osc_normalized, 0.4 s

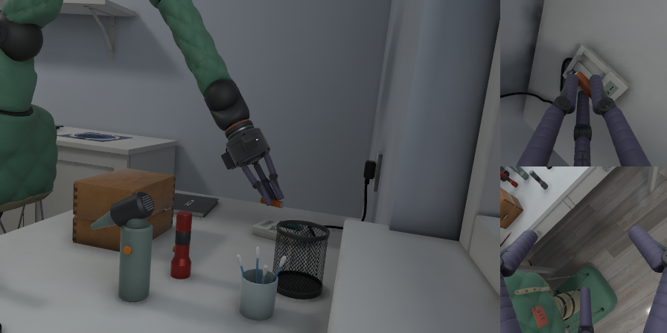R 469 -68 303, 21 77 -60, 97 -25 3, 102. L 36 839 87, 14 58 -80, 74 -60 -30, 17. Camera 868 993 289, -96 -24 -17, -26 96 9

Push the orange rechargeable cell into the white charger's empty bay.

[0.000, 0.000, 0.000, 0.000, 0.000, 0.000, -1.00, 0.024, 0.123, -0.093, 0.120, -0.026, -0.038, 1.00]
